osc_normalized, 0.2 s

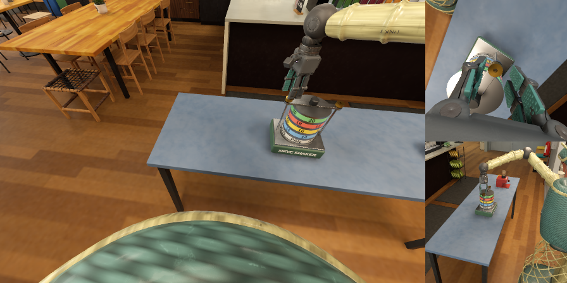R 772 -166 298, 0 0 -100, 95 33 0, 44. Base. Camera 125 15 701, 62 13 -77, 21 -98 0

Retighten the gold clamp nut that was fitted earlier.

[-0.005, 0.000, -0.068, 0.000, 0.000, 0.000, 0.21, 0.000, 0.000, 0.000]
